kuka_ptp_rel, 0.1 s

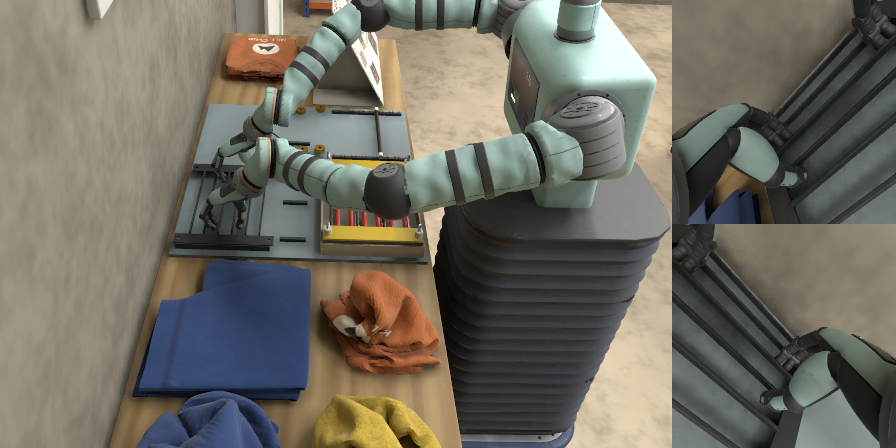R joints 90 31 -109 63 73 -44 89, 653 -116 33, 0 -1 -100, 100 -1 0, 37, tips 12 14 105, 20 64 106, 6 64 105. L joints 76 20 -74 53 60 -63 80, 654 43 33, 0 0 -100, -100 1 0, 37, tips 12 -14 105, 20 -64 105, 5 -64 105. Torso joints 260. Base. Camera 480 1065 927, -4 -75 -66, -100 1 5

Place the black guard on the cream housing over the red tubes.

R: GRIP(27.2)
R: SET_thumb({thumb_x 0.0, thumb_y 2.0, thumb_z 0.0})
R: SET_index({index_x 0.0, index_y -2.0, index_z 0.0})
R: SET_middle({middle_x 0.0, middle_y -2.0, middle_z 0.0})
L: GRIP(27.8)
L: SET_thumb({thumb_x 0.0, thumb_y -2.0, thumb_z 0.0})
L: SET_index({index_x 0.0, index_y 2.0, index_z 0.0})
L: SET_middle({middle_x 0.0, middle_y 2.0, middle_z 0.0})
